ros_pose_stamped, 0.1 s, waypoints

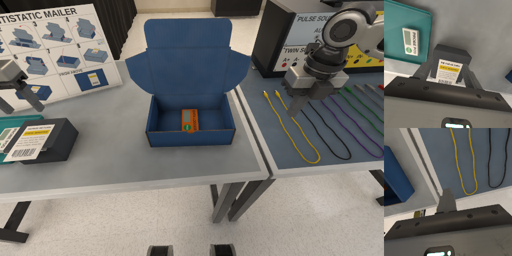R 436 -281 121, 0 0 -100, 0 -100 0, 0. L 452 446 133, 0 0 -100, 10 -100 0, 68. Base. Head -1 50. Camera 117 -1 435, 65 -1 -76, -2 -100 0
right_pose: {position: {x: 0.4365, y: -0.2814, z: 0.1214}, orientation: {x: -1.000, y: -0.001, z: 0.002, w: 0.000}}
right_gripper: {position: 0.0000}
left_pose: {position: {x: 0.4517, y: 0.4458, z: 0.1333}, orientation: {x: 0.999, y: 0.048, z: 0.000, w: 0.001}}
left_gripper: {position: 0.0684}
base: {forward: 0.0000, left: 0.0000, turn_left: 0.000}
head: {pan: -0.017, tilt: 0.869}

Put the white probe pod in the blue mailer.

right_pose: {position: {x: 0.4366, y: -0.2814, z: 0.1215}, orientation: {x: -1.000, y: -0.001, z: 0.002, w: 0.000}}
left_pose: {position: {x: 0.4428, y: 0.5060, z: 0.1133}, orientation: {x: 0.999, y: 0.046, z: 0.006, w: -0.001}}
base: {forward: -0.0010, left: 0.0000, turn_left: 0.000}
head: {pan: -0.030, tilt: 0.859}
